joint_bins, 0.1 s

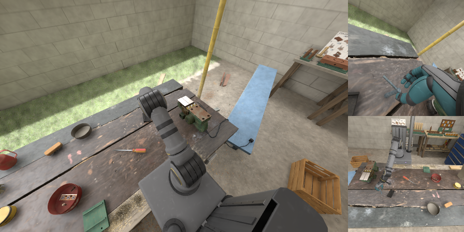R joints 2 51 -12 81 -39 33 86, 588 -177 889, 0 0 -100, 44 -90 0, 22, tips 13 22 105, 20 57 105, 5 57 105. Torso joints 593. Base. Head -38 52. Camera -1 112 1559, 49 -39 -78, -62 -78 0

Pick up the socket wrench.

127 134 126 127 127 124 131 69 128 128 128 128 128 128 128 128 128 128 128 128 128 128 128
